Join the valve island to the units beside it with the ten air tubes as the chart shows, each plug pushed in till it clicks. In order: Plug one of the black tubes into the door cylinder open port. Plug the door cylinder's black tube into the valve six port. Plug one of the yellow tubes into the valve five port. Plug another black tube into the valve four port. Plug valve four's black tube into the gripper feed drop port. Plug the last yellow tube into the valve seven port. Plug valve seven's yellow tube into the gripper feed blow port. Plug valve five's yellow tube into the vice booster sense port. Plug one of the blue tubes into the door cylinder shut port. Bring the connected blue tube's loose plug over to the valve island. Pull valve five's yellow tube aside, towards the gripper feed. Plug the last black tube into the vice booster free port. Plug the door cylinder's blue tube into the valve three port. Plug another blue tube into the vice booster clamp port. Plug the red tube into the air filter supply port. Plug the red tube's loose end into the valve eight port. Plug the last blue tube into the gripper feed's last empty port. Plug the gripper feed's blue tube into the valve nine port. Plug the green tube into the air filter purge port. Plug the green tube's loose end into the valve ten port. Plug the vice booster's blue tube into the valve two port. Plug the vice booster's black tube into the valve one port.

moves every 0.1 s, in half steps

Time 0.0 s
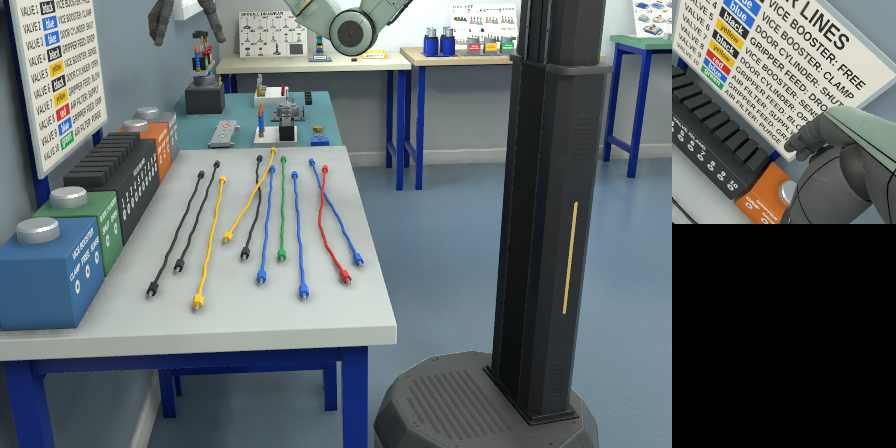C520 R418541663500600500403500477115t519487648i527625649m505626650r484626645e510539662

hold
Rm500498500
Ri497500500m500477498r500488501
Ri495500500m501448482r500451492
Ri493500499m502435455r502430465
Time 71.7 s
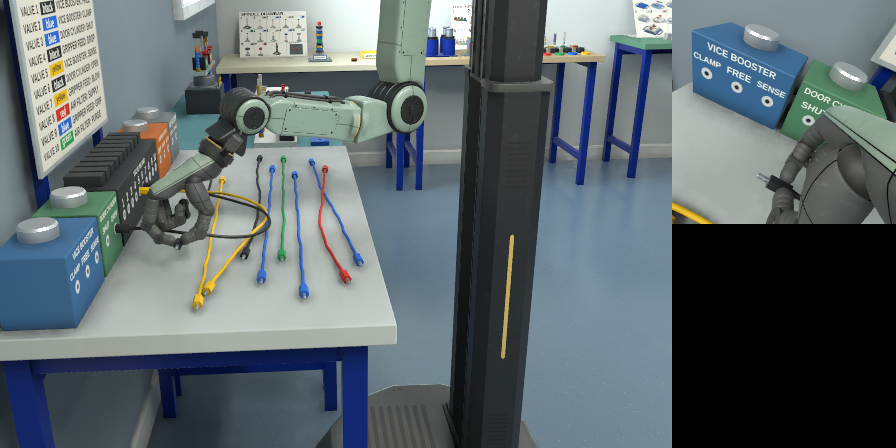C520 R430617538502596474400500496000t522541629i525568631m508553577r487550569e529571607

R504498504t500504498m500501500r500501500
R518490515500506502500t501507497i501493496m500500502
R535484525502516504500t501510496i502491495m500500501
R547480532502526504500r500501499
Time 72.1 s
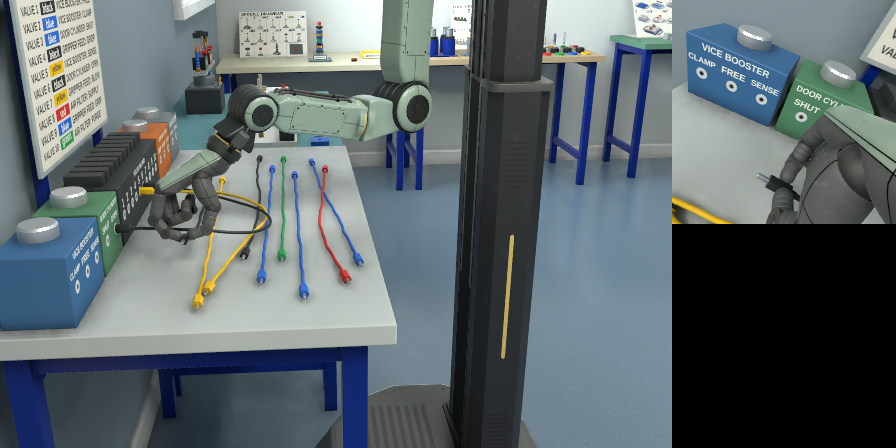C520 R433615541499597474400499501000t523541629i525568631m508553578r487551569e534571610

R553478536502534504500t501512494i502489493m500500498
R553476536504536504500t501512494i501487493
R551478536504536504500t501514493i502486492m500500499
R547478538504538504500m500500501
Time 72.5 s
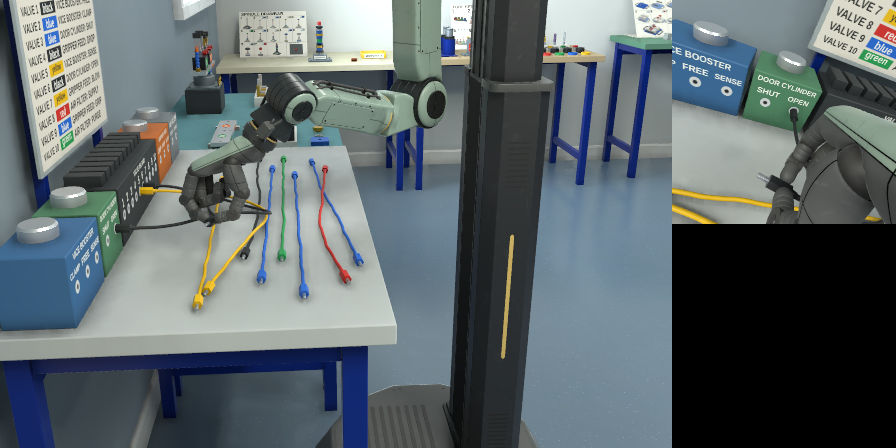C520 R443610548490597477403496524000t522542629i524568631m508553576r487552568e542570617

R543478541506538504500t502515492i503485491r500499501
R528480549506536502500m500500502
R512486556506536502500t502516491i499485490
R496490558506538502500i501484490
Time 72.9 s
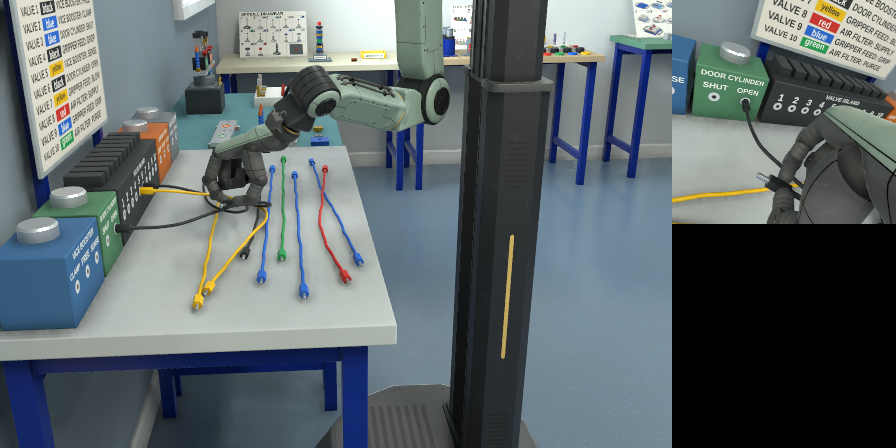C520 R450606560480597485415491552000t522542629i526567632m508553578r487551569e544570621

R484492558506538502500
R474494557506538502500t503518490i501483489
R468498555508538500500
R466500553508538500500
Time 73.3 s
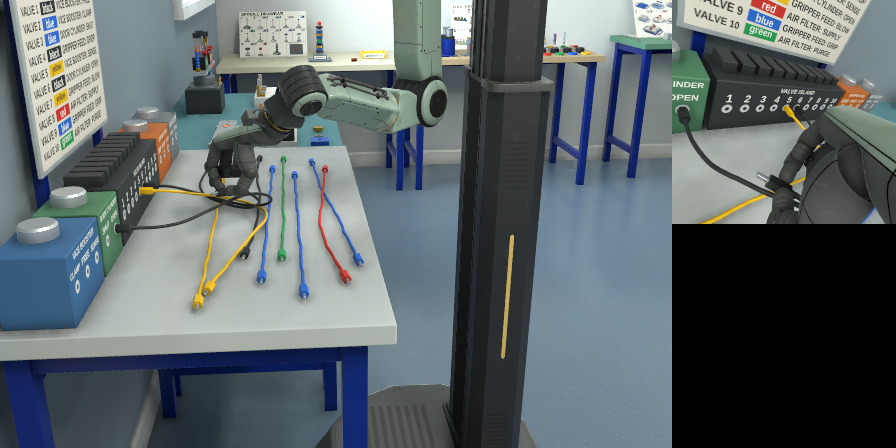C520 R446604571475597493431488571000t522542629i525567632m508553578r487551569e541570617

R462500551508538502500t503520489i504482488m500500499
R460500549508536502500
R460502549508536500500i504481487m500500498r500501499
R460506549508538500500t503521488i504480487
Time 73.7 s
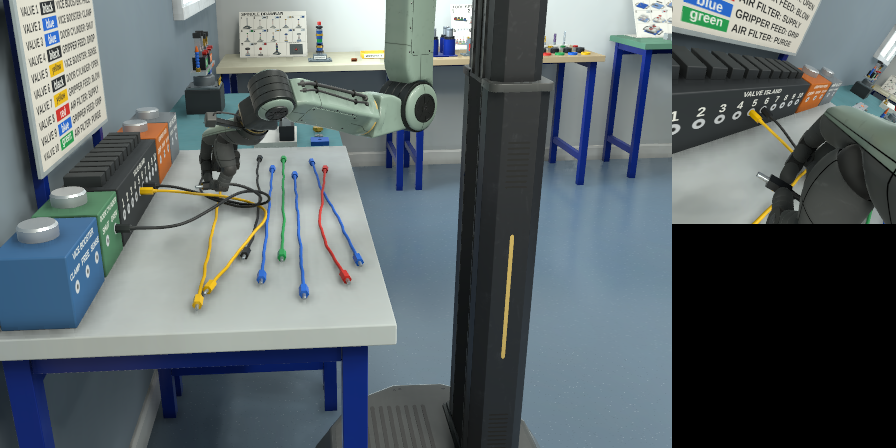C520 R437604584474596506456483588000t522542629i524567631m508554577r487551569e534571610

R458508547508538500500
R456510545506536500500
R457514543506536500500
R459522535506534498500
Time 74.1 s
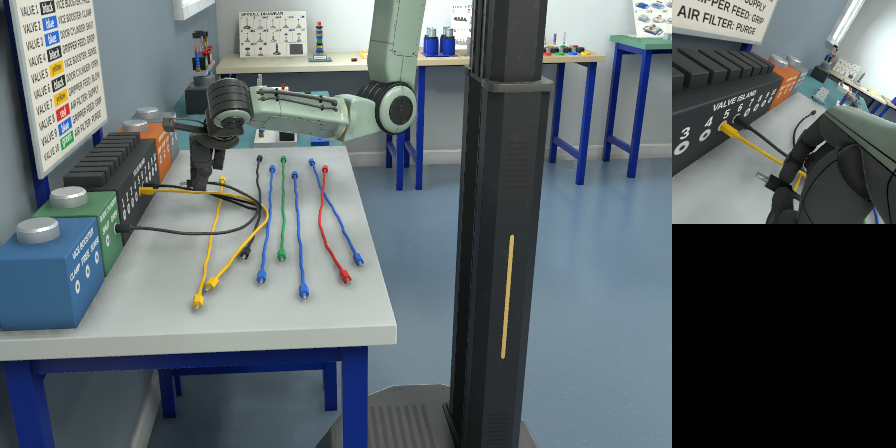C520 R428607594478596517483479596000t523542629i525567632m508553576r487552568e522570602

R463526527506530498500
R467532519504518500500
R474534511502508500500
R484520505
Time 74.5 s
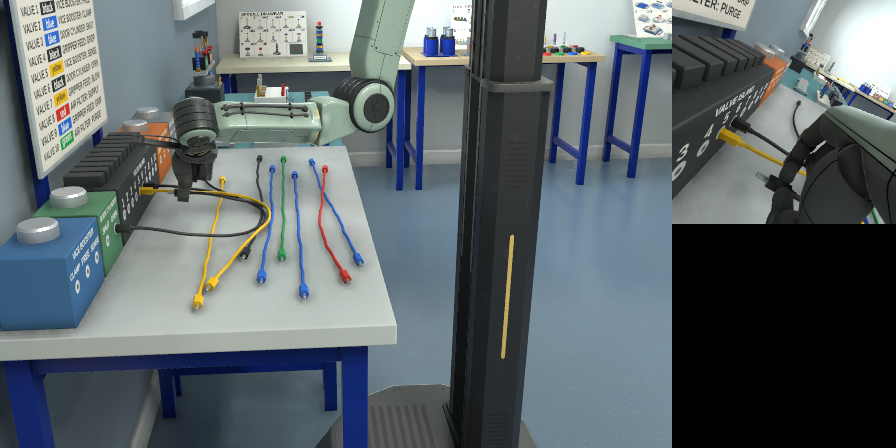C520 R421614599482596523498476597000t523542629i525567632m508553576r487552568e512568598

R496506502
Rt503519489i503482488m500501499r500500499
Rt502515492i502485491m500501498r499501498
Rt502511495i502489494
